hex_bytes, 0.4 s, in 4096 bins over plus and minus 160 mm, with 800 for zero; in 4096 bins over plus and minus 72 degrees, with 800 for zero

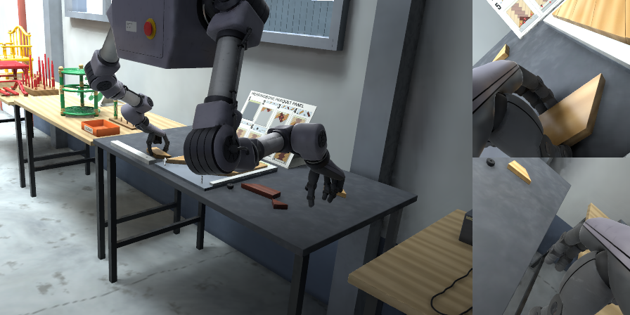R 268 468 1132, 0 100 0, 73 0 68, 56, tips 15 11 124, 24 82 125, 5 82 125, -11 40 66, -27 38 59. L -305 594 1862, 6 100 4, -81 7 -58, 46, tips 15 -16 124, 23 -77 125, 5 -77 125, -11 -40 66, -27 -38 59. Base. Camera 613, 2 30 95, 100 -7 0

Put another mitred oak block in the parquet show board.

8008008008008008006A08008008008008008008008008008008008008008008007FD7F7784800800800B1180176E7EA7F28647F58008627E28007FF7D88008007E0800800800
